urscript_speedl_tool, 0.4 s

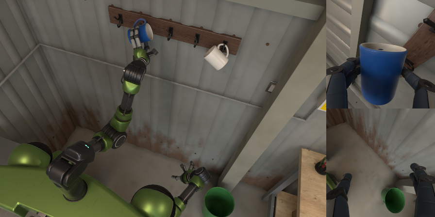R 186 1536 614, -12 77 63, 82 -28 49, 126, tips 0 -75 146, 12 74 147, -12 74 147. L -76 769 971, -8 -37 92, 45 81 37, 68, tips 0 43 145, 12 -42 146, -12 -41 146. Camera 2333, 3 81 58, 100 -4 0

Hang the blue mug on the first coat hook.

speedl(in_tool([0.000, 0.000, 0.000, 0.00, 0.00, 0.00]), a=5) # right
rq_move(0) # right
set_thumb([0.000, 0.000, 0.000]) # right
set_index([0.000, 0.000, 0.000]) # right
set_middle([0.000, 0.000, 0.000]) # right
speedl(in_tool([-0.200, -0.055, 0.107, -0.06, -0.11, -0.08]), a=5) # left
rq_move(149) # left
set_thumb([0.000, 0.000, 0.000]) # left
set_index([0.000, 0.000, 0.000]) # left
set_middle([0.000, 0.000, 0.000]) # left
